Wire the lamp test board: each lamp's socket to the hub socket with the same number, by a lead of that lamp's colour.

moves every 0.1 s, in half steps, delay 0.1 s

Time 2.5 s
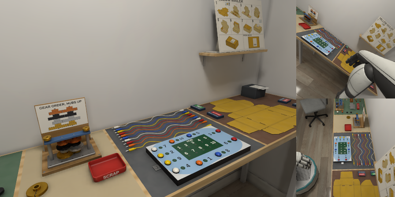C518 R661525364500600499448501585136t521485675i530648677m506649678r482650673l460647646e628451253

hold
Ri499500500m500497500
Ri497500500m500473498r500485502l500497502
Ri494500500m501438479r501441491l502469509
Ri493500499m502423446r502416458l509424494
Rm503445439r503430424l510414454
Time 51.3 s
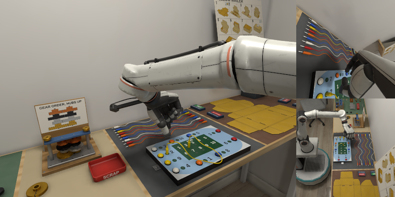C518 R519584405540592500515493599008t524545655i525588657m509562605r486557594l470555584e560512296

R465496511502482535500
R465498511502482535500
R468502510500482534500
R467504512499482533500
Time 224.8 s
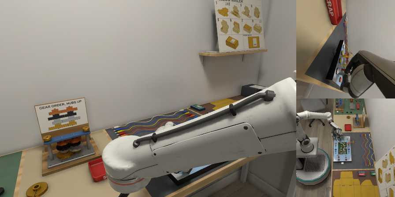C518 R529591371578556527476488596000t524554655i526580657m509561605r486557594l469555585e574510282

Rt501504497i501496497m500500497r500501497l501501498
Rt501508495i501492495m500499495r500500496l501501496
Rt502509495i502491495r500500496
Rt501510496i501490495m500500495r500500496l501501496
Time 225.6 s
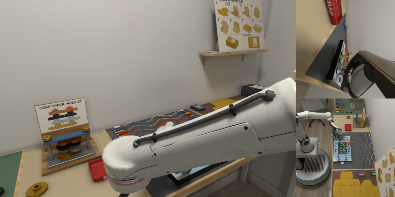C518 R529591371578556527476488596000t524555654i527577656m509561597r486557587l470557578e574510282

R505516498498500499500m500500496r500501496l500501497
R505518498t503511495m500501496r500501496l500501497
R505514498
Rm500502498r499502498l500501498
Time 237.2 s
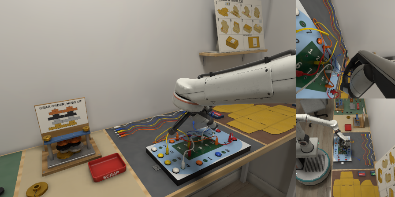C518 R561582412571567523475493597000t525553655i526577657m509564589r486561579l469559572e575510278

R501538498505502487500
R501524498502502492500
hold
R503502499t500505498i501496498
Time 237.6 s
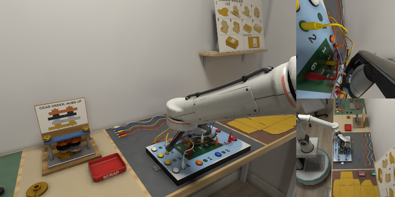C518 R561589412577559524476492597000t525553655i526577657m509564589r486561579l469559572e572510284

Rt500503499i500497499m500500502r500499501l501499501
Rm500499503r500499503l501499503
Rm500499504r500499503
Rm500499503r500499503l501499503
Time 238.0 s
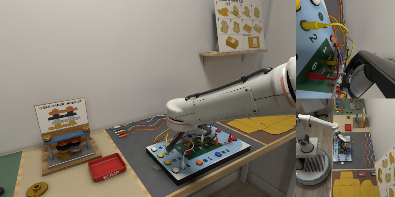C518 R561589412577559524476492597000t525553655i526577657m509563591r486560582l469558574e572510284

hold
hold
R500504500500500496500
R498508499502500492500m500500502
R498510499503500490500
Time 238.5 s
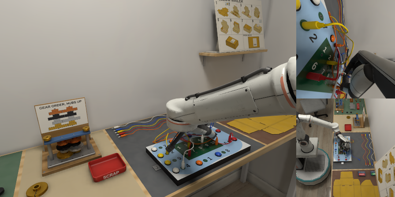C518 R561590412578559524476493597000t525553655i526577657m509562593r486559584l469558576e572510284

R499510497500500491500
R501510498
R500510500501502498500
R502510501
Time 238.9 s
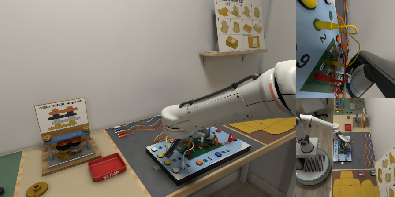C518 R561591412581554524476494597000t524553655i526577657m510562595r486559584l469558576e570510287

R503510499500500500500
R503506499
hold
Rt501504498i501496498m500500499
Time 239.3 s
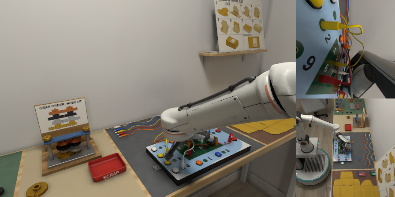C518 R561593412581554524476493597000t524553655i526577657m510562595r486559584l469558576e569510288

Rt501505498m500501498r500500499l500500499
Ri501495498m500501497r500501498l500501498
Rt501506497i501494497m500501497r500501497
Rm500501497r500501497l500501498
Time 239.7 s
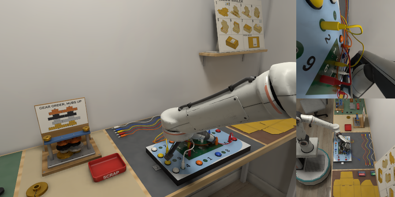C518 R561593412581554524476493597000t524553655i526577657m510563593r486560582l469558575e569510288

Rt501507497i501493496
Rt501509496i501492495
R501502498505500503500t502513494i502487493m500499500l501500500
R500502496509500505500t502516492i503485491
R500506496506500505500t503517492m500500499r499501499
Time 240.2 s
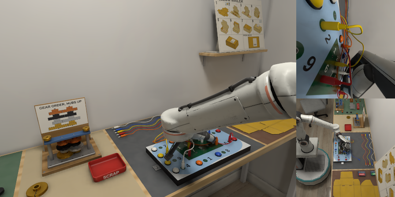C518 R561593412581554524476492597000t524553655i526577657m510564590r486560580l469559573e570510288

R501510498i504484491l500501499
R503512499500500500500
R503512499
R500508500
